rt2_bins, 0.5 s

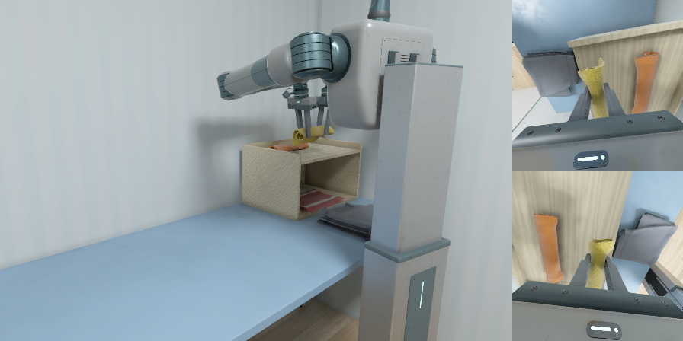R 566 -257 378, -4 17 -99, -98 -22 0, 32. L 535 -125 378, 5 -21 -98, 97 22 0, 30. Base. Camera -728 901 563, 83 -51 -22, -52 -85 1

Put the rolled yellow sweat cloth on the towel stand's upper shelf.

0 128 128 128 128 128 128 191 128 128 128 128 128 128 195 129 126 128
